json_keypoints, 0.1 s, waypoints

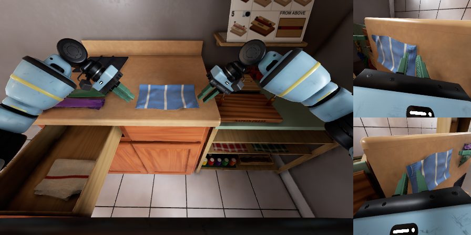R 592 -110 945, -1 59 -81, -11 80 59, 23. L 594 197 946, -3 -60 -80, 15 79 -60, 20. Base. Head 0 49. Camera 209 0 1257, 66 0 -75, 0 -100 0
{"right": {"points": [593.5, -180.4, 1041.8, 594.6, -126.6, 932.4, 590.1, -92.4, 957.5]}, "left": {"points": [597.0, 269.0, 1041.8, 596.7, 212.5, 934.0, 590.5, 180.7, 958.3]}, "base": [0.0, 0.0, 0.000], "head": [0.001, 0.848]}

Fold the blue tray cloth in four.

{"right": {"points": [588.4, -190.3, 1060.1, 593.7, -143.9, 947.3, 589.5, -106.6, 971.4]}, "left": {"points": [592.1, 274.1, 1060.9, 595.6, 223.5, 950.3, 590.2, 190.3, 972.6]}, "base": [0.3, -0.1, 0.000], "head": [0.003, 0.848]}
